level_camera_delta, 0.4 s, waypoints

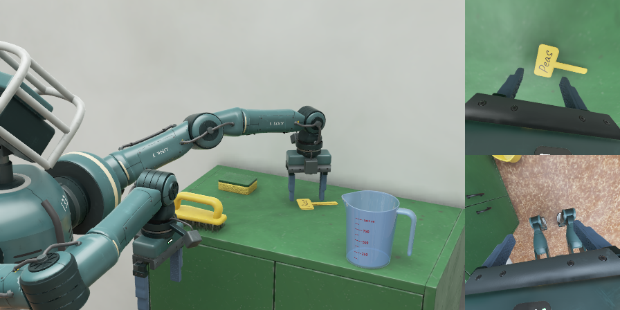R -132 751 1286, 0 100 0, -43 0 -90, 110. L 201 810 1873, -1 100 -1, 100 1 9, 69. Camera 1747, 0 35 94, 100 -1 0

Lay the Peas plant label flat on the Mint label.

R500500500 L470429481500500500541
